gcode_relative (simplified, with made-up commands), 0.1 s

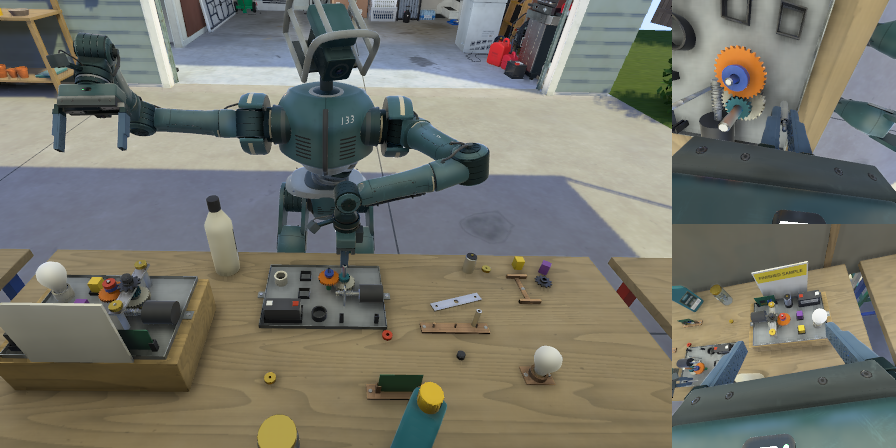R 426 -467 408, 72 7 -69, 10 -100 0, 110. L 382 58 54, 0 0 -100, -100 0 0, 11. Base. Camera 1108 22 743, -79 1 -61, 0 100 2

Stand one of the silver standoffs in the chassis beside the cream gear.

T2 G91 G1 X0.7 Y-0.7 Z0.1 A0.0 B0.0 C0.0 S26.1
